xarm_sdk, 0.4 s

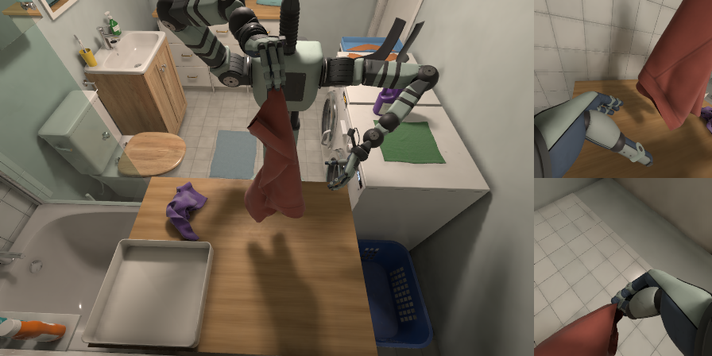R 531 -31 1520, 72 29 -63, 57 25 78, 0, tips 6 39 102, 17 38 104, 2 48 108, -11 38 103. L 423 169 1075, -4 -82 -57, -99 -4 12, 81, tips 13 10 103, 18 -89 104, 3 -89 105, -11 -90 102. Base. Camera 983 -41 1821, -58 -2 -81, -4 100 0
right.set_servo_cartesian([530.9, -31.1, 1520.1, 128.8, 0.7, 112.5])
right.set_gripper_position(0)
right.move_thumb(6.5, 38.9, 101.9)
right.move_index(17.5, 38.2, 104.0)
right.move_middle(2.2, 47.5, 107.7)
right.move_ring(-10.5, 37.7, 102.6)
left.set_servo_cartesian([422.6, 169.2, 1074.8, 168.0, -54.6, -77.9])
left.set_gripper_position(850)
left.move_thumb(12.6, 10.3, 103.3)
left.move_index(17.7, -89.0, 104.3)
left.move_middle(3.3, -89.5, 105.3)
left.move_ring(-10.6, -90.1, 102.1)
base.move(0.0, 0.0, 0.0)

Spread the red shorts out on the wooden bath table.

right.set_servo_cartesian([530.7, -31.2, 1541.2, 128.7, 0.8, 112.5])
right.move_thumb(18.8, 74.5, 76.4)
right.move_index(15.1, 16.8, 90.2)
right.move_middle(4.9, 27.6, 96.4)
right.move_ring(-10.5, 37.6, 102.6)
left.set_servo_cartesian([423.6, 152.3, 1065.5, 146.0, -62.3, -54.7])
base.move(-0.1, 0.0, 0.0)
